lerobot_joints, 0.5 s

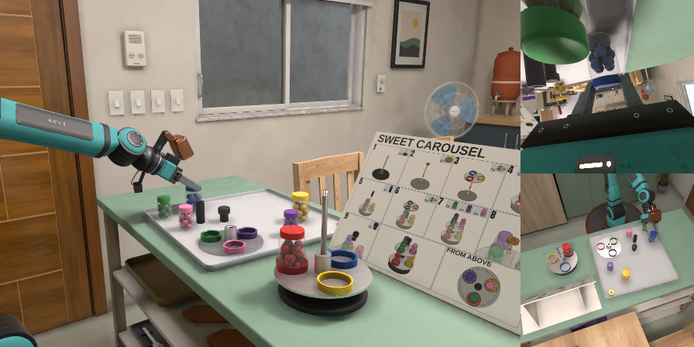R joints -25 -22 131 -36 21 43, 564 181 84, 80 14 -58, -17 98 0, 45. Camera 328 -1010 400, 34 91 -23, 94 -35 0
{"j1.pos": -24.8, "j2.pos": -21.6, "j3.pos": 130.6, "j4.pos": -35.8, "j5.pos": 20.9, "j6.pos": 42.6, "grip.pos": 41}

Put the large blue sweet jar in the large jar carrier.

{"j1.pos": -22.1, "j2.pos": -22.7, "j3.pos": 125.1, "j4.pos": -30.1, "j5.pos": 27.5, "j6.pos": 37.0, "grip.pos": 32}
